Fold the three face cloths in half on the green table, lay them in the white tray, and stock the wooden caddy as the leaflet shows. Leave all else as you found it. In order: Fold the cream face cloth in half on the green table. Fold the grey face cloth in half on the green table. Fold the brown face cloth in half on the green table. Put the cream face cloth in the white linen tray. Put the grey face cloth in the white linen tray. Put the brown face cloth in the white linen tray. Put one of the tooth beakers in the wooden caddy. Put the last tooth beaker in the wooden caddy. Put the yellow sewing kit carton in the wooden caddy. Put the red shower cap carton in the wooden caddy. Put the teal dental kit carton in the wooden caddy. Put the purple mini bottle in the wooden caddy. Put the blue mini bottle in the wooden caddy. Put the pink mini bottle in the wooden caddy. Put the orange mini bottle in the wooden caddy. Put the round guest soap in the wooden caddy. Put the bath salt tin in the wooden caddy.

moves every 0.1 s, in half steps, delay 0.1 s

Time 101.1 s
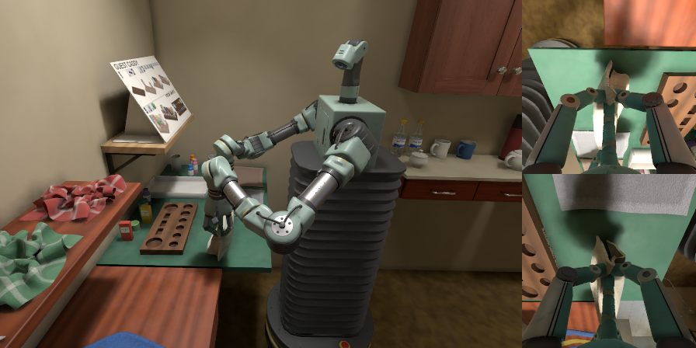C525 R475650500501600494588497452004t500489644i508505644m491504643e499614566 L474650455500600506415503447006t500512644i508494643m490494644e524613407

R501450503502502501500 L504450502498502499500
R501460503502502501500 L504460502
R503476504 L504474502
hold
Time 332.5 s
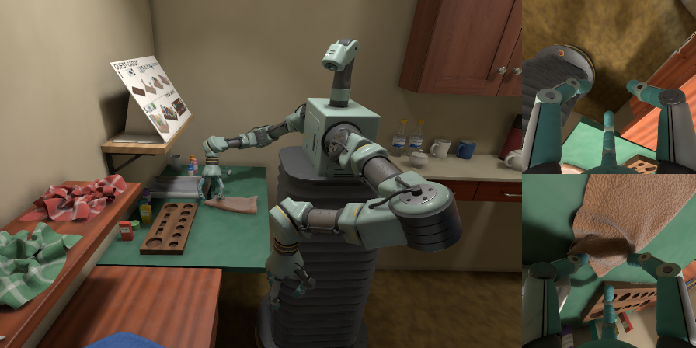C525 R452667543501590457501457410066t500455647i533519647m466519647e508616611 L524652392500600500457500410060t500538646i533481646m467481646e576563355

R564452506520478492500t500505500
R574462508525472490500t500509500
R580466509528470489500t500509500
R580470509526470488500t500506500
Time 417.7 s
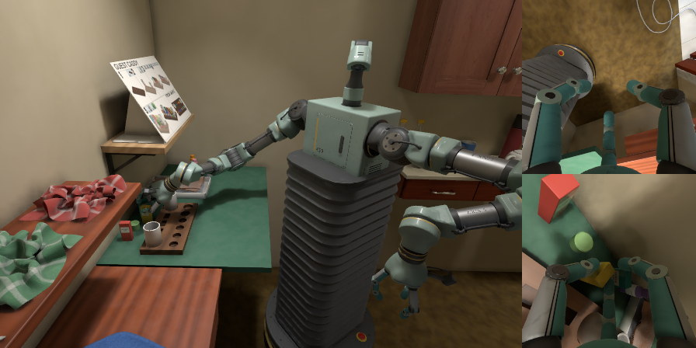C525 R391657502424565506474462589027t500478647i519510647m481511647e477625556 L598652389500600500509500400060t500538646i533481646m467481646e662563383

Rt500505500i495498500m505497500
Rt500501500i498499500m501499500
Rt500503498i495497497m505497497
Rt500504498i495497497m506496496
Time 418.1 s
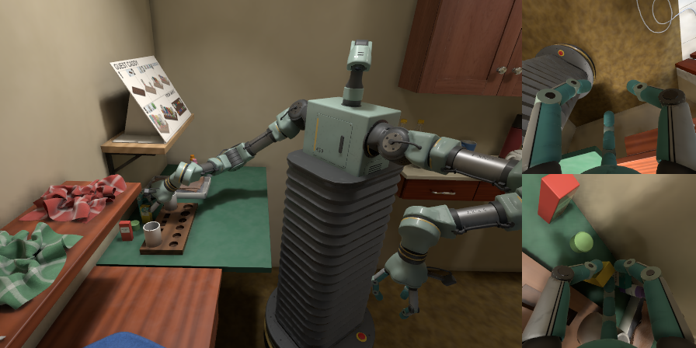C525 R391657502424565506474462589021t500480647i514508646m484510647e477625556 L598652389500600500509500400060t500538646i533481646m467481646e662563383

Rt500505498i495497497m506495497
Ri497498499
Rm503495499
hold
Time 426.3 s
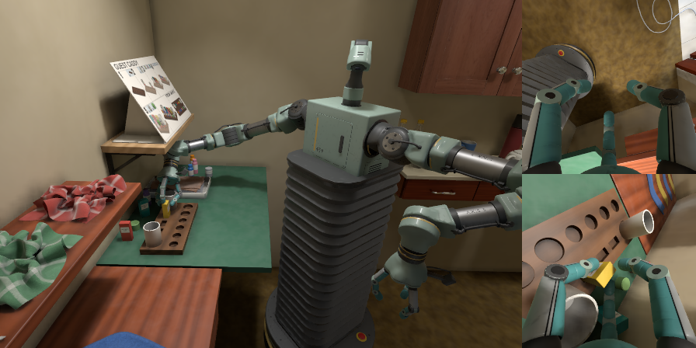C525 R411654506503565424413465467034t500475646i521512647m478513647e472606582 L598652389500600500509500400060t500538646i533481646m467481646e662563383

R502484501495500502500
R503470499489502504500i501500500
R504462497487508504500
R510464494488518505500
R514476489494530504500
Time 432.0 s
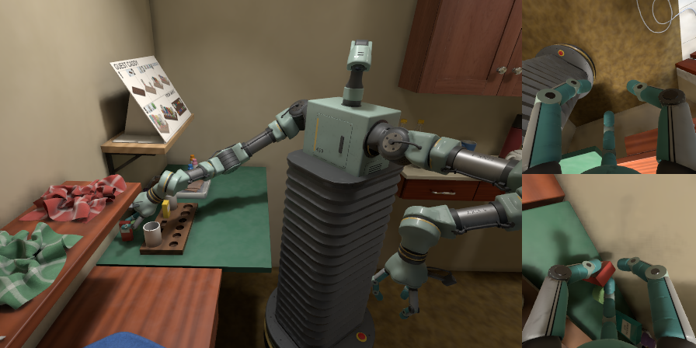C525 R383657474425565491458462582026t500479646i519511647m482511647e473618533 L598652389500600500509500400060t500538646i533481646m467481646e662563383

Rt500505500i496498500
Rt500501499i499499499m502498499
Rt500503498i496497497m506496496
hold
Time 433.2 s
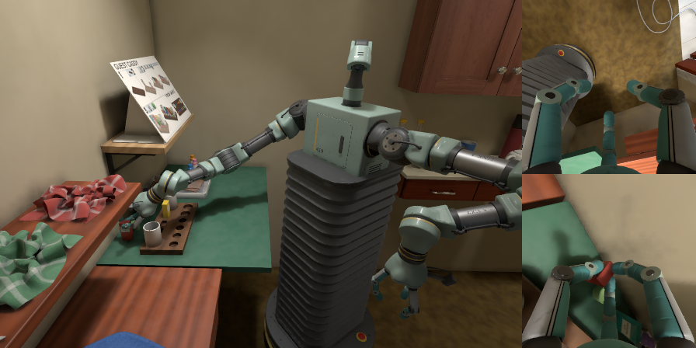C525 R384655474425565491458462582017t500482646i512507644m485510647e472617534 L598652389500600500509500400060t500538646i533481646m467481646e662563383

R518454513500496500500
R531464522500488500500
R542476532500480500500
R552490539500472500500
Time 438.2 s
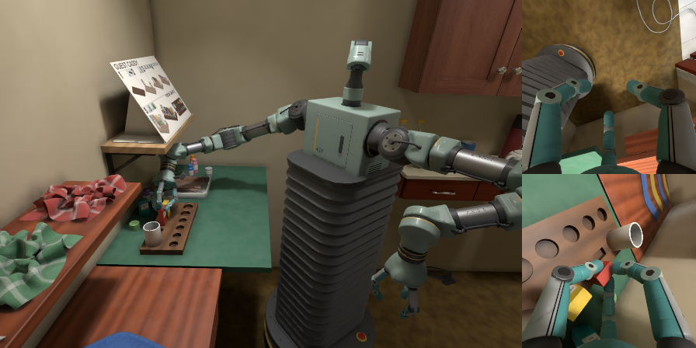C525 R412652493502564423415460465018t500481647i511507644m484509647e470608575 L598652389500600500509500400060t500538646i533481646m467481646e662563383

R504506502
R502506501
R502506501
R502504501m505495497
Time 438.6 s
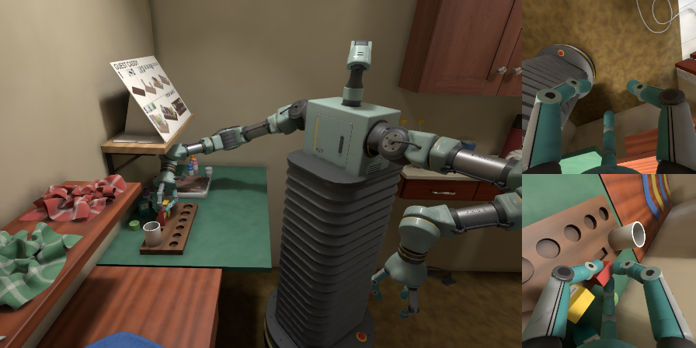C525 R412654493502564423415460465018t500481647i511507644m484509647e471608575 L598652389500600500509500400060t500538646i533481646m467481646e662563383

R502504501
R502506501
hold
R502496501
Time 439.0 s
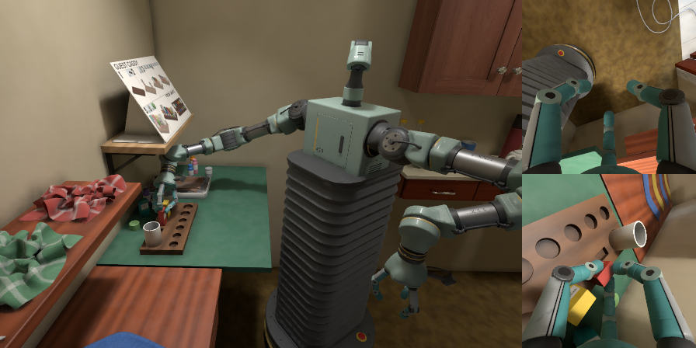C525 R412654493502564423415460465017t500482646i511507644m485510647e471609574 L598652389500600500509500400060t500538646i533481646m467481646e662563383

R501496503
hold
hold
hold
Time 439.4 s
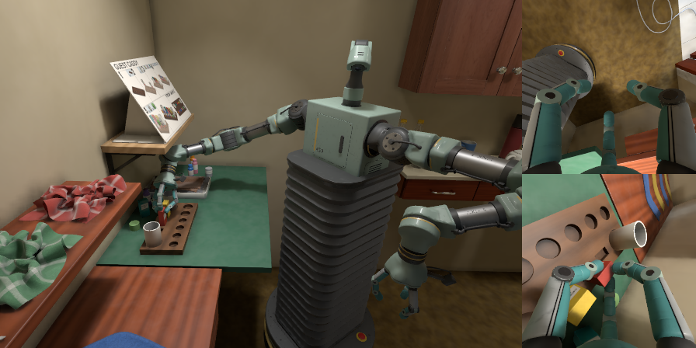C525 R412654493502564423415460465017t500482646i511507644m485510647e471609575 L598652389500600500509500400060t500538646i533481646m467481646e662563383

hold
Rt500503499m503495498
Rt500501499m501498499
Rt500499500i501500500m499500500
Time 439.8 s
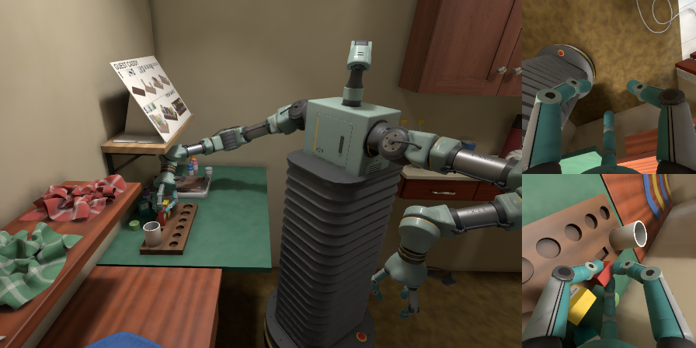C525 R412654493502564423415460465017t500482647i511507644m485510647e471609575 L598652389500600500509500400060t500538646i533481646m467481646e662563383

Rt500498500i502501500m498501500
Rt500497500i504502500m497501500
Rt500496500i504503500m496502500
Rt500495500i506504502m495502500
Ri506504502
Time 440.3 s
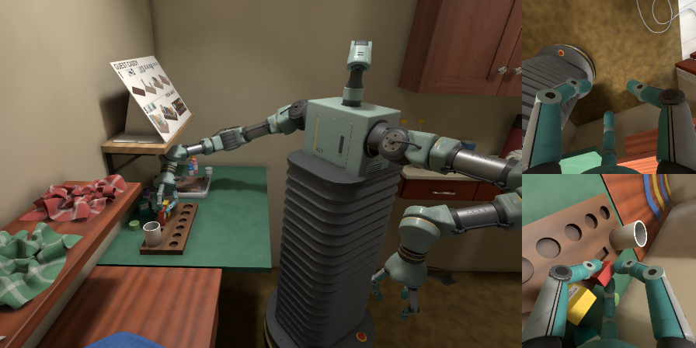C525 R412654493502564423415460465025t500478647i515509644m481512647e471609575 L598652389500600500509500400060t500538646i533481646m467481646e662563383

Ri505503502
Ri504502501
hold
Ri502501501
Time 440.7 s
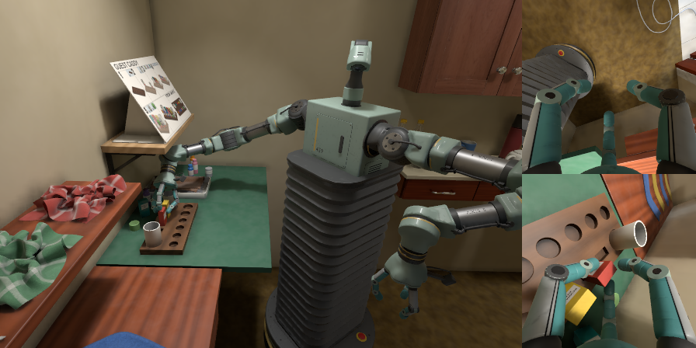C525 R412654493502564423415460465035t500475647i522513646m478513647e471609575 L598652389500600500509500400060t500538646i533481646m467481646e662563383

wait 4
R503496499
hold
hold
hold
R504484502496500500500
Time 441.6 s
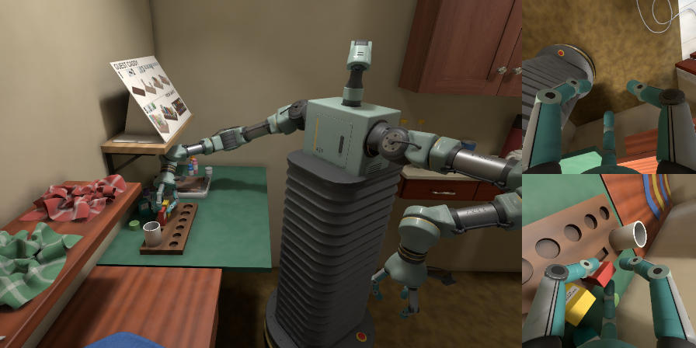C525 R412654493502564423415460465035t500475647i522513647m478513647e471609575 L598652389500600500509500400060t500538646i533481646m467481646e662563383

R503472504492500498500
R503460504487502498500
R500460504487504498500
R496472507492510498500
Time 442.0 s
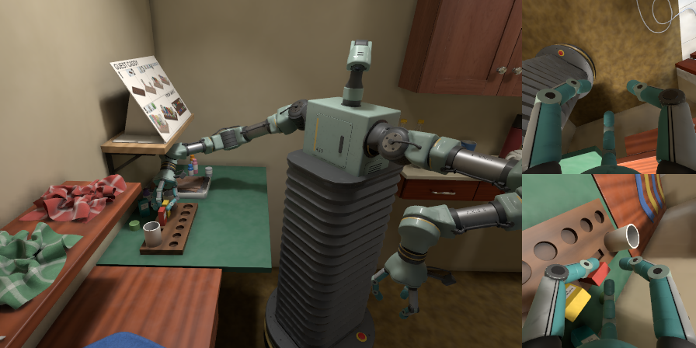C525 R412650493502560420415459467035t500475647i522513647m478513647e471608576 L598652389500600500509500400060t500538646i533481646m467481646e662563383

R489484512496516500500
R480494517500526500500
R473498522500534500500
R470498525500540500500
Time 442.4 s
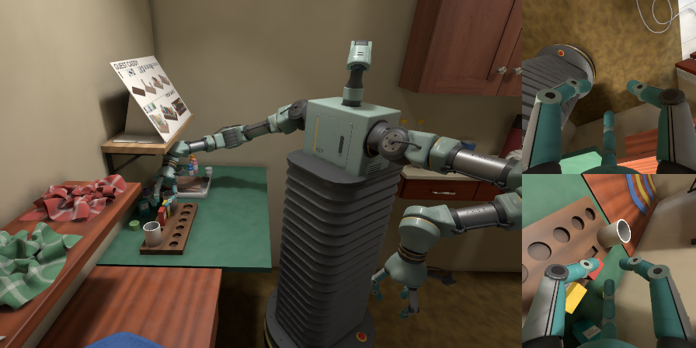C525 R409647495494558419412459477035t500475647i522513647m478513647e472608580 L598652389500600500509500400060t500538646i533481646m467481646e662563383

R469498527500542500500
R465496529500544500500
R463498533500544500500
R461500538503544499500
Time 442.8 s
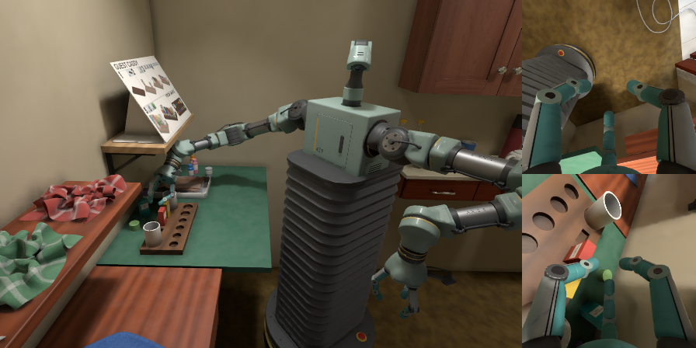C525 R403648499474559423409459500035t500475647i522513647m478513647e474606586 L598652389500600500509500400060t500538646i533481646m467481646e662563383

R460500540503542499500
R458500544503542499500
R456500543503542499500
R454504542504542496500
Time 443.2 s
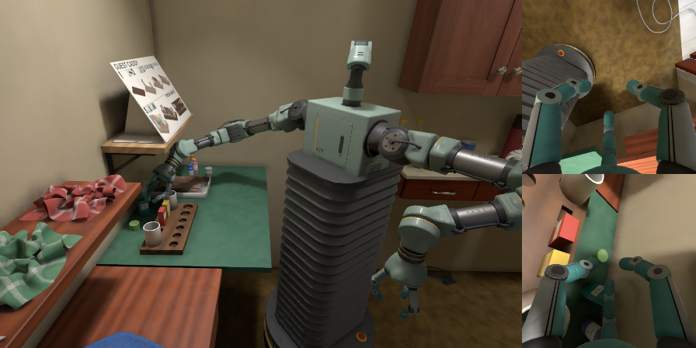C525 R394648507454560434412460525035t500475647i522513647m478513647e475603590 L598652389500600500509500400060t500538646i533481646m467481646e662563383

R453508537507540495500
R458510530507534495500
R464508522507526495500
R479506514
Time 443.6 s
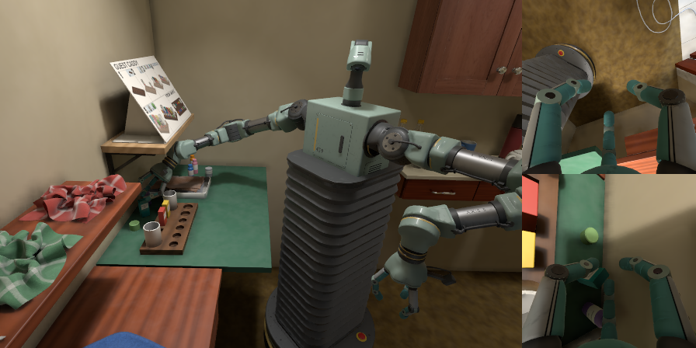C525 R387650512445563446417461540035t500475647i522513647m478513647e474602589 L598652389500600500509500400060t500538646i533481646m467481646e662563383

hold
R501498503500502500500
hold
hold
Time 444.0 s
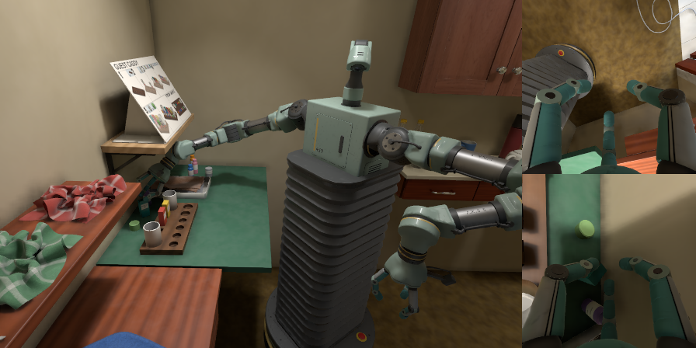C525 R385651514443565450418462543035t500475647i522513647m478513647e473603587 L598652389500600500509500400060t500538646i533481646m467481646e662563383

hold
R500502500
R498506499500502500500
R497512501
R497516501500504500500
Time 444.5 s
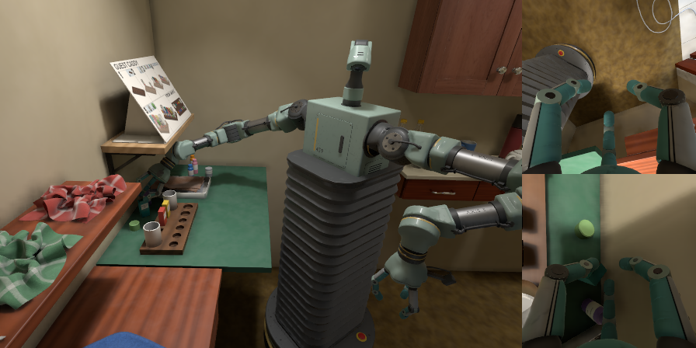C525 R384651514443565450418462543035t500475647i522513647m478513647e473603586 L598652389500600500509500400060t500538646i533481646m467481646e662563383

R499520502
R502522501
R501518503
R502514501
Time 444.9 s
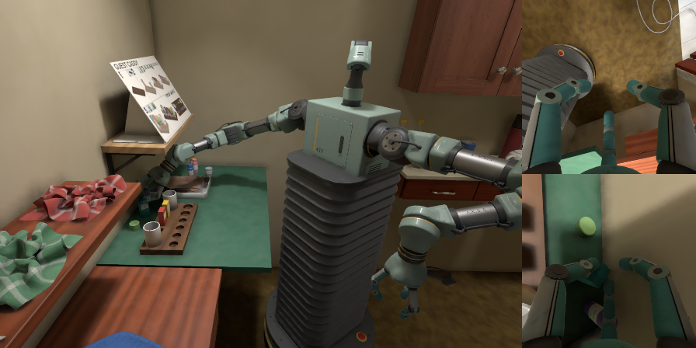C525 R384655514442565451419462545035t500475647i522513647m478513647e473605585 L598652389500600500509500400060t500538646i533481646m467481646e662563383

R502506501
hold
hold
hold
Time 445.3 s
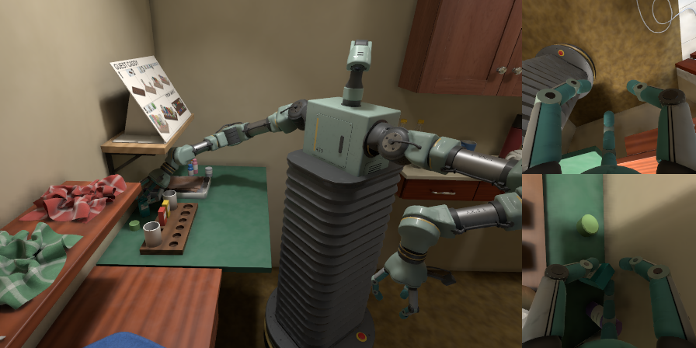C525 R384657514442565451419462545035t500475647i522513647m478513647e474606585 L598652389500600500509500400060t500538646i533481646m467481646e662563383

Rt500505500i496497500m504497500
hold
Rt500505500i496497500m504497500
Rt500505500i495497500m505497500
Rt500505500i495498500
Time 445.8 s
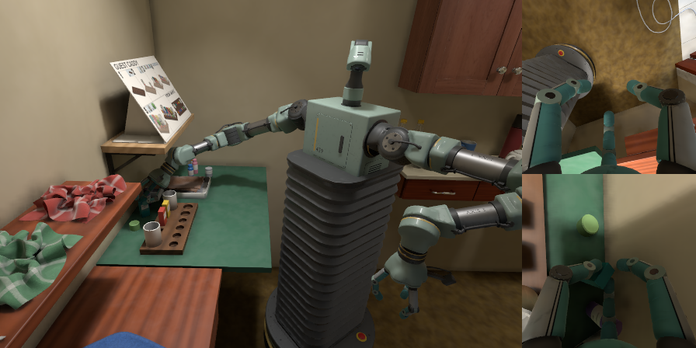C525 R384657514442565451419462545025t500480647i518510647m482510647e474606585 L598652389500600500509500400060t500538646i533481646m467481646e662563383

Rt500502499i497499498m503498498
Rt500503498i496498497m506496496
hold
Rt500506498i496498499m506495498
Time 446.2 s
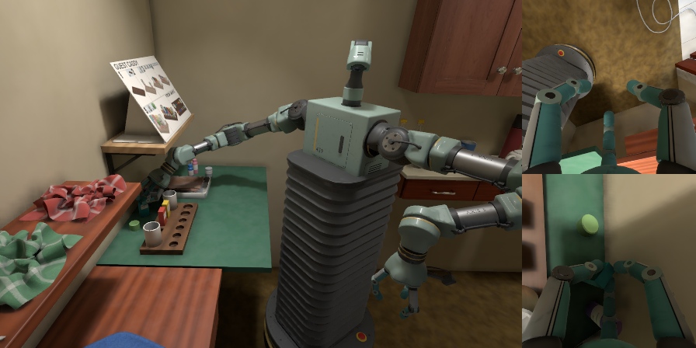C525 R384657514442565451419462545019t500481646i513508644m485510646e474606585 L598652389500600500509500400060t500538646i533481646m467481646e662563383

Rm504495499
hold
Rm504494498
hold
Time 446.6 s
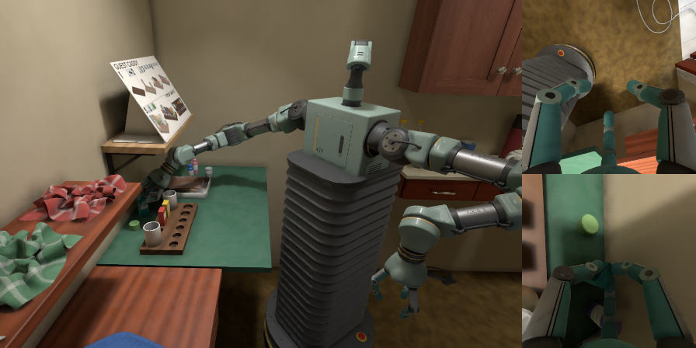C525 R384657514442565451419462545016t500483646i510506644m485511647e474606585 L598652389500600500509500400060t500538646i533481646m467481646e662563383

hold
R504488500
R507478499
R513462496499498502500
R518458491496496503500
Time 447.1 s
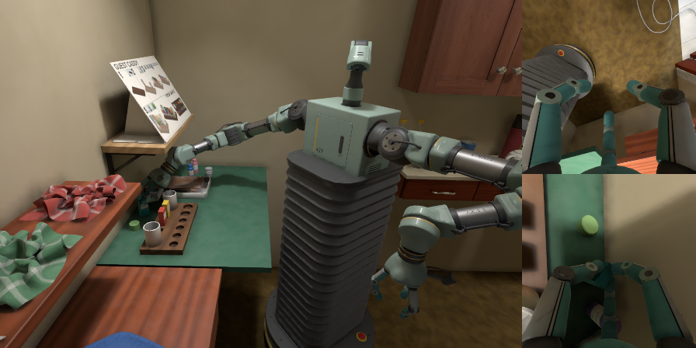C525 R384656514442565451419462544016t500482646i510506644m485510647e474605585 L598652389500600500509500400060t500538646i533481646m467481646e662563383

R524464479496490503500
R529478465496484503500
R532488454499478502500
R532494449497474501500
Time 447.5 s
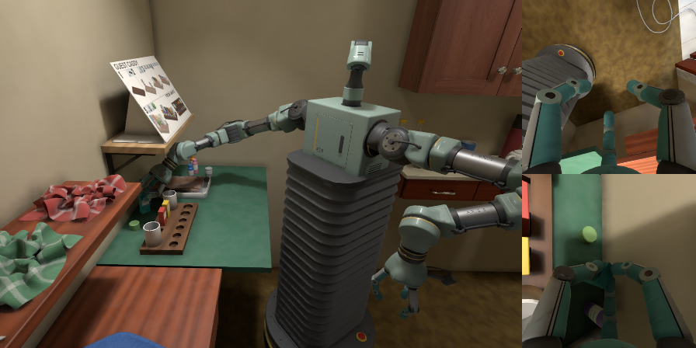C525 R388650511444563447418461541016t500482646i510506644m485510647e474603587 L598652389500600500509500400060t500538646i533481646m467481646e662563383

R534494450497474501500m504493497e492498485
R533494452497474501500
R530492450499474502500
R526494448499472502500
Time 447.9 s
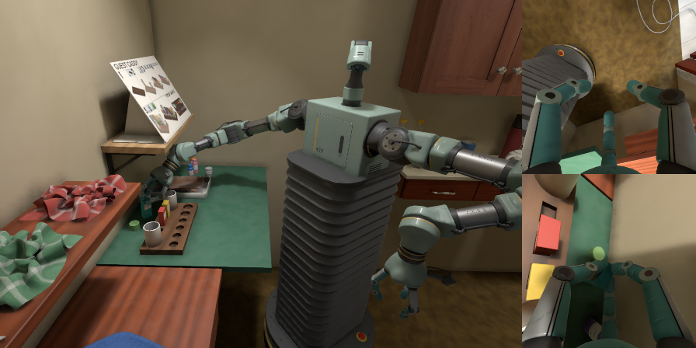C525 R394649500453562438412461528016t500482647i510506644m484510647e473603585 L598652389500600500509500400060t500538646i533481646m467481646e662563383

R522496446500470500500
R521496445500470500500
R521494445500470500500
R523496445500470500500
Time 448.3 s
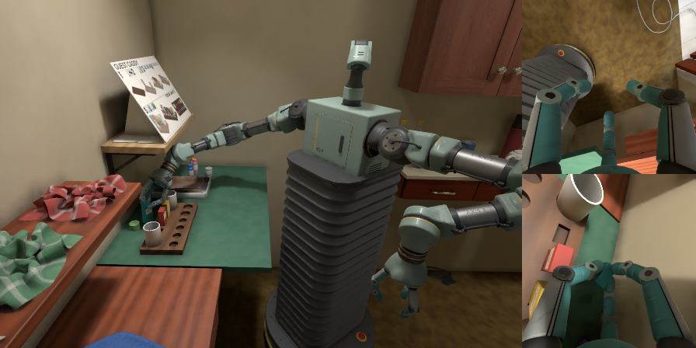C525 R398649491464562431409461512016t500482647i510506644m484510647e471605578 L598652389500600500509500400060t500538646i533481646m467481646e662563383

R522494448500470500500
R524496452500468500500
R529498465500466500500
R537498476500464500500
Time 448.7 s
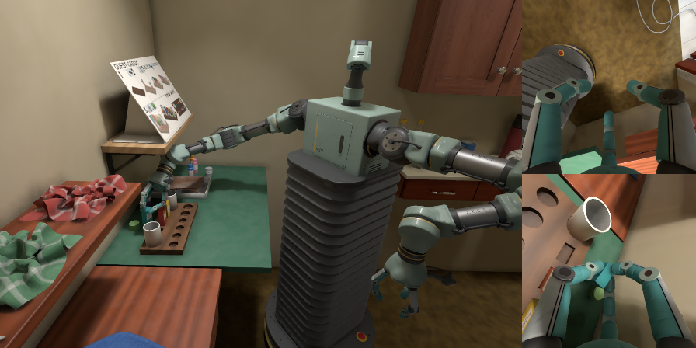C525 R402649482477562425408461495016t500482647i510506644m484510647e469607571 L598652389500600500509500400060t500538646i533481646m467481646e662563383

R542498488503466499500
R545498491503468499500
R541500494505476498500
R535500497504484500500
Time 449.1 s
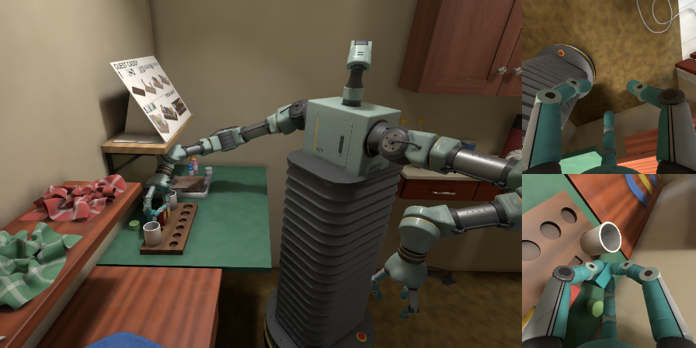C525 R409649479492563423411461477016t500482647i510506644m484510647e468607568 L598652389500600500509500400060t500538646i533481646m467481646e662563383

R523500498504492500500
hold
hold
hold
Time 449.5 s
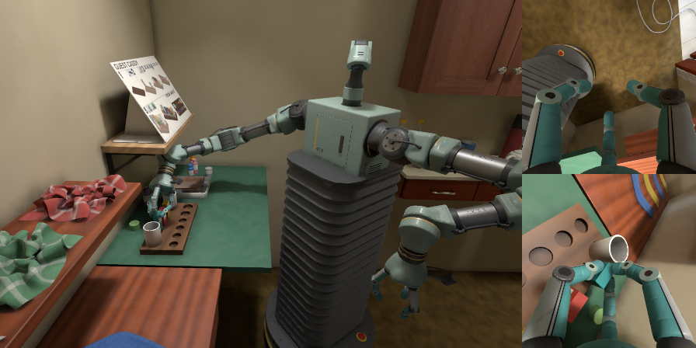C525 R413650478497565424412462471016t500482647i510506644m484510647e468607569 L598652389500600500509500400060t500538646i533481646m467481646e662563383

R500500504502500496500
R500500504504498496500
R502500505
hold
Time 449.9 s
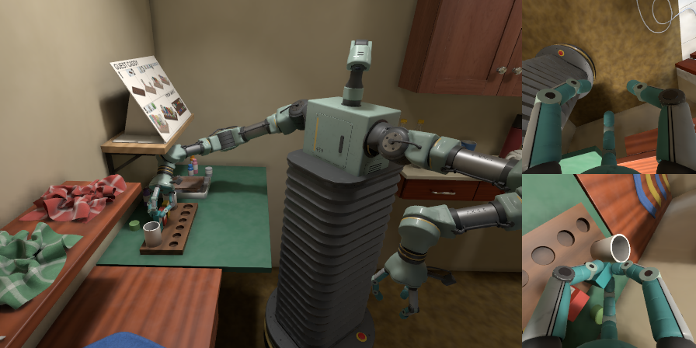C525 R412650479498566425412464470016t500482647i510506644m484510647e468606568 L598652389500600500509500400060t500538646i533481646m467481646e662563383

hold
R501498503
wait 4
R500498500
hold
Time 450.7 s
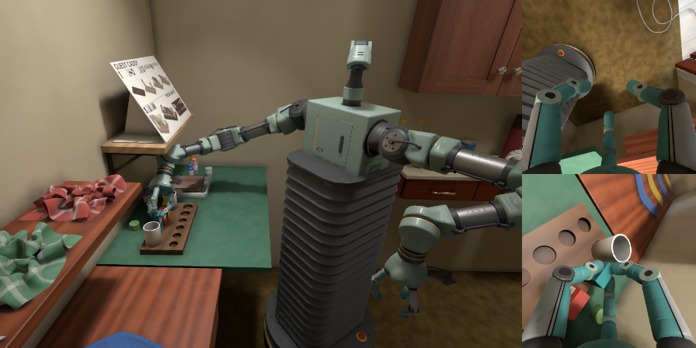C525 R412650479499567426412464470016t500482647i510506644m484510647e468606568 L598652389500600500509500400060t500538646i533481646m467481646e662563383

hold
R502500501
R502502501
R502506501
R502506501
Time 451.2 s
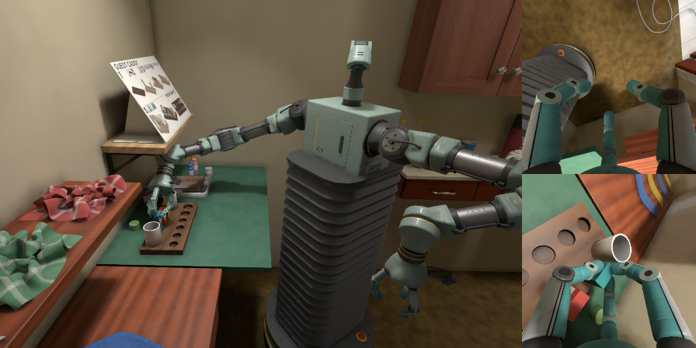C525 R412651479499567426412464470016t500482647i510506644m484510647e468607567 L598652389500600500509500400060t500538646i533481646m467481646e662563383

R502506501
R502506501
R502506501
R501506503
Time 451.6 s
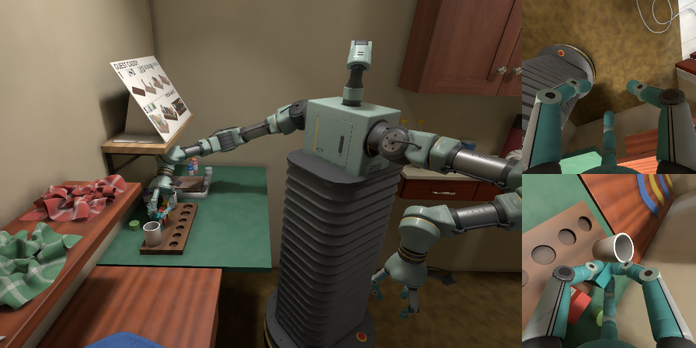C525 R412652479499567426412464470016t500482647i510506644m484510647e468607567 L598652389500600500509500400060t500538646i533481646m467481646e662563383

R501506503
R503506504
R504506502
R503506504
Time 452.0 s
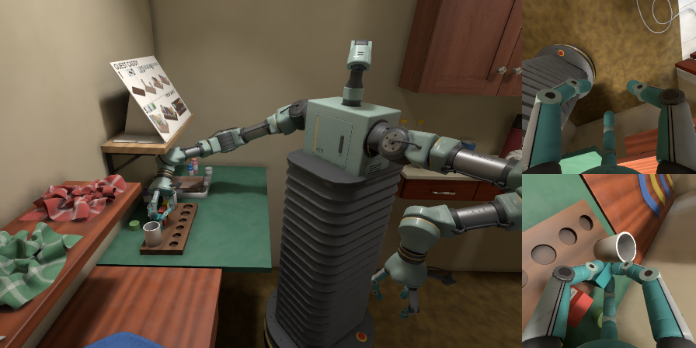C525 R412654479499567425412464470016t500482647i510506644m484510647e468608566 L598652389500600500509500400060t500538646i533481646m467481646e662563383

R501506503
R501506503
R502498501
hold
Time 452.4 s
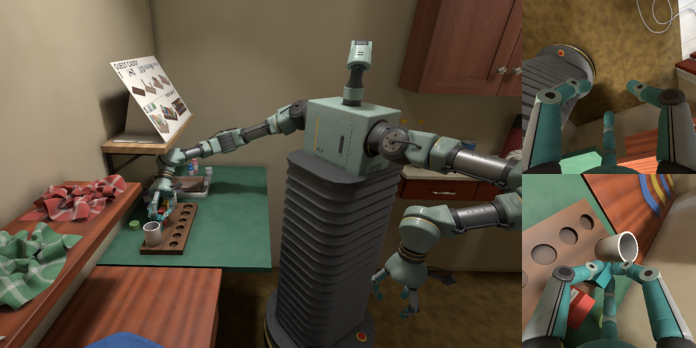C525 R412655479498566425412464470016t500483646i510506644m485510646e468608566 L599652389500600500509500400060t500538646i533481646m467481646e662563383

hold
hold
hold
hold
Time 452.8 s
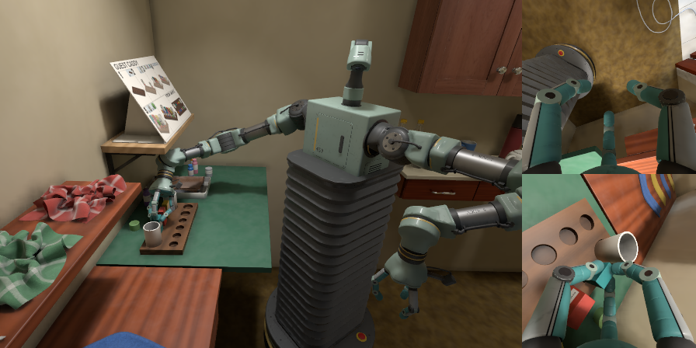C525 R412654479499567426412464470017t500482647i510506644m484511647e468608566 L598652389500600500509500400060t500538646i533481646m467481646e662563383

Rt500504499m503494498
Rt500502499m501497499
R501498503t500499500m499500500
Rt500498500i502501500m499501500
Rt500497500i503502500m498501500
Rt500496500i504503500m496502500
Rt500494500i508504501m494502500
Ri508504502
Ri507503502m497500500
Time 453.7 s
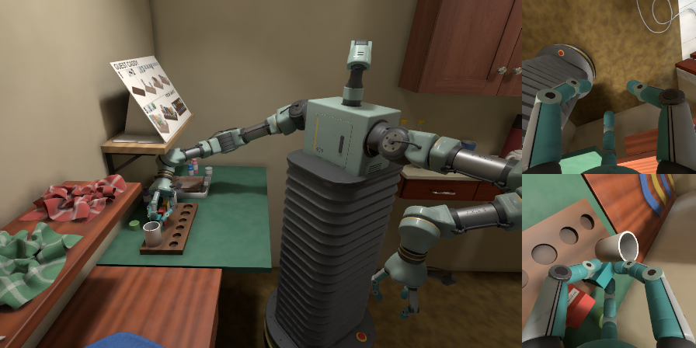C525 R412655479499567426412464470028t500476647i516510645m480513647e468608566 L598652389500600500509500400060t500538646i533481646m467481646e662563383

Ri504502502
hold
hold
R502484501493500501500i501501500
R501472503487500503500
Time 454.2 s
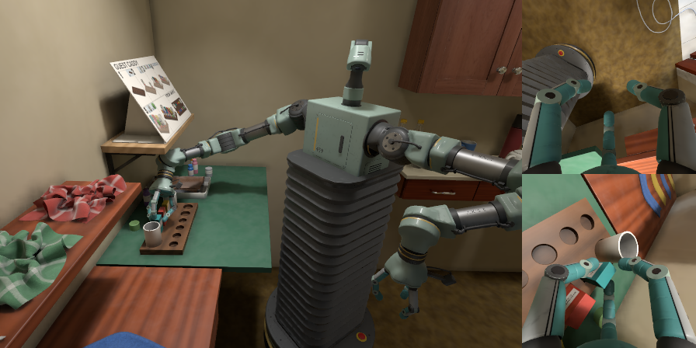C525 R412654479499567426412464470034t500474647i521512647m478513647e468608566 L598652389500600500509500400060t500538646i533481646m467481646e662563383

R503460504483500503500
R502460505483502503500
R507470504487508503500
R513484506495516502500
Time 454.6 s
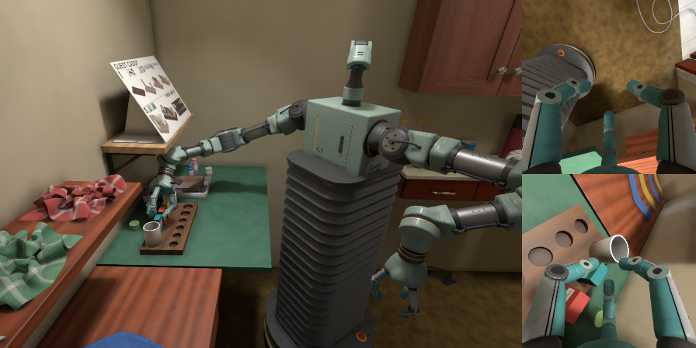C525 R412649479498561420412461473035t500474647i522513647m478513647e469609569 L598652389500600500509500400060t500538646i533481646m467481646e662563383

R522494509500528500500
R529494513502536501500
R535496515503542499500
R538494514502542501500
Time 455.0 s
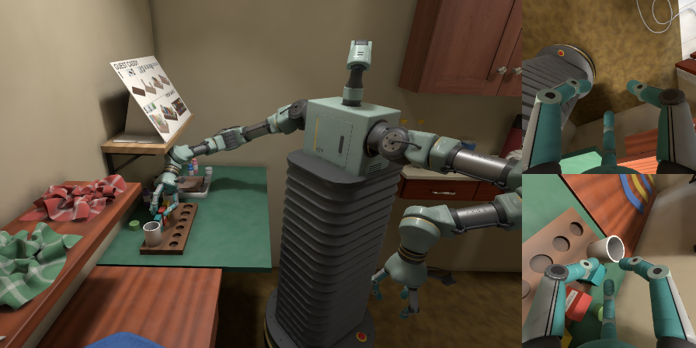C525 R415648480486560421409460486035t500474647i522513647m478513647e472608577 L598652389500600500509500400060t500538646i533481646m467481646e662563383

R538494513501544498500
R538494513500542500500t500498500i502501500m498501500
R536492513502540501500
R531490518506532505500t500498500i502501500
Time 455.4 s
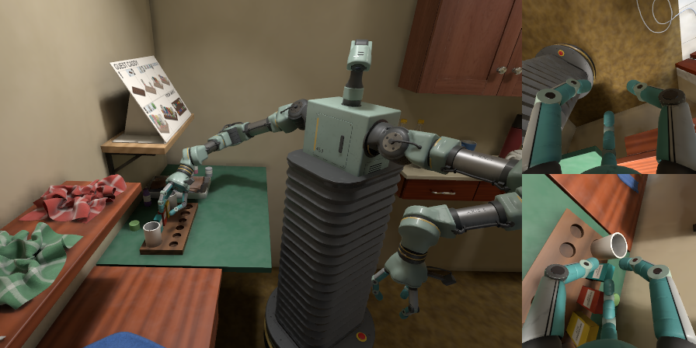C525 R421647482465561428409460511037t500473647i523513647m477513647e475607587 L598652389500600500509500400060t500538646i533481646m467481646e662563383

R525488526514516512500
R521486533523500516500
R517486538530488520500
R519484539534484522500
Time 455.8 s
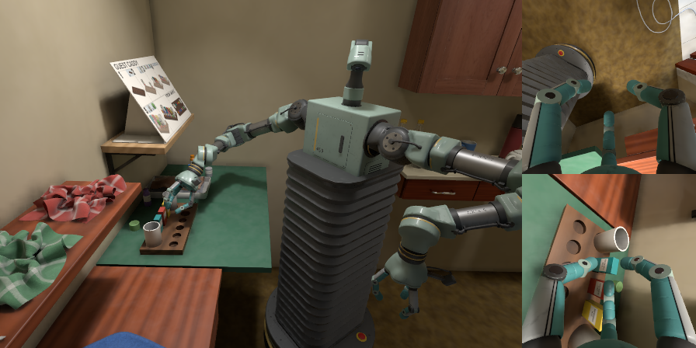C525 R425646486456563436412455516040t500472647i524514647m476514647e477607589 L598652389500600500509500400060t500538646i533481646m467481646e662563383

R518486540534482522500
R519484539533482523500
R519486539534480522500
R520486539534480522500
